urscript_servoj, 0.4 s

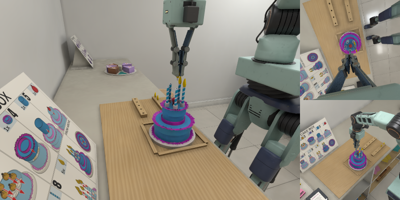R joints -49 27 -52 111 25 55 75, 468 48 259, 0 -1 -100, -100 0 0, 3. Torso joints 426. Base. Camera 708 508 383, -29 -87 -40, -95 31 2
servoj([-0.8485, 0.4641, -0.9093, 1.9290, 0.4374, 0.9592, 1.3063])
rq_move(249)
set_torso([0.426])
set_base([0.000, 0.000, 0.0000])

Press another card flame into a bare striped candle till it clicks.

servoj([-0.8237, 0.4970, -0.8733, 1.9500, 0.4805, 0.9090, 1.2808])
rq_move(255)
